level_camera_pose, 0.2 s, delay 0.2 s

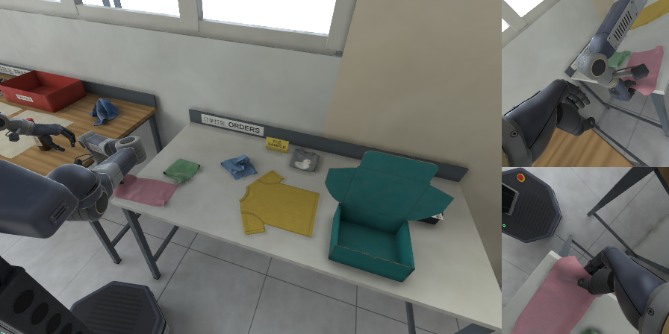R -596 894 873, 75 63 -22, -60 78 17, 0, tips 15 38 125, 21 52 126, 4 51 126, -13 47 122, -28 49 110. L -788 713 912, 21 97 13, -80 24 -56, 28, tips 15 -25 124, 21 -68 125, 4 -68 125, -12 -69 122, -27 -70 110. Base. Camera 923, 2 66 75, 100 -4 0
R351724468575563478440578517000t500500500i500500500m500500500r500500500l500500500 L303678478521597513420524444028t500500500i500500500m500500500r500500500l500500500 B500500500

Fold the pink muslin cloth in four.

R353717468564575482428566520000t500514495i499492497m500495498 L303678478521597513420524445028i500499500r500499500
